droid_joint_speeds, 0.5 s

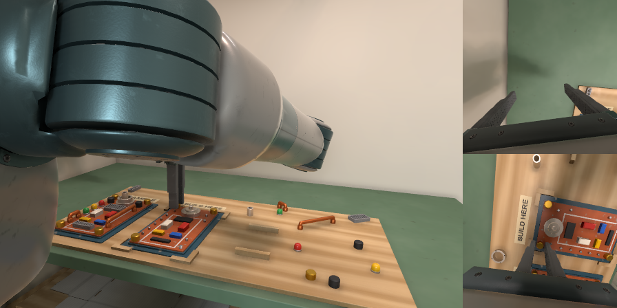R joints 74 25 -73 98 -103 102 167, 607 -90 37, 0 0 -100, -99 12 0, 25. L joints 93 23 -89 47 -90 93 -152, 804 276 112, 0 0 -100, 8 -100 0, 128. Torso joints 663. Base. Camera -135 -332 328, 97 13 -20, 14 -99 3

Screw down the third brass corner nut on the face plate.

[0.04, 0.01, -0.05, 0.01, 0.03, -0.04, -0.58, 0.82, 0.00, 0.00, 0.00, 0.00, 0.00, 0.00, 0.00, 0.00, 0.001, 0.000, 0.000, 0.000]
